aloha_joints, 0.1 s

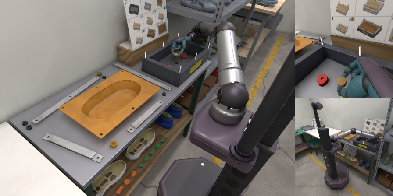R joints 57 67 8 41 42 94 -59, 511 -358 905, -18 64 -75, 97 26 -1, 10, tips 15 30 124, 15 65 125, 6 45 62, -10 43 56, -22 42 51. Torso joints 601. Base. Camera -3 736 1509, 42 -64 -64, -81 -59 7
[1.001, 1.167, 0.139, 0.712, 0.732, 1.638, -1.025, 0.10, 0.015, 0.030, 0.124, 0.015, 0.065, 0.125, 0.006, 0.045, 0.062, -0.010, 0.043, 0.056, -0.022, 0.042, 0.051, 0.601, 0.000, 0.000, 0.000]

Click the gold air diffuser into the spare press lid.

[1.001, 1.166, 0.139, 0.714, 0.733, 1.637, -1.024, 0.00, 0.016, 0.045, 0.119, 0.017, 0.051, 0.121, 0.006, 0.044, 0.063, -0.010, 0.043, 0.056, -0.022, 0.042, 0.051, 0.601, -0.002, -0.034, 0.000]
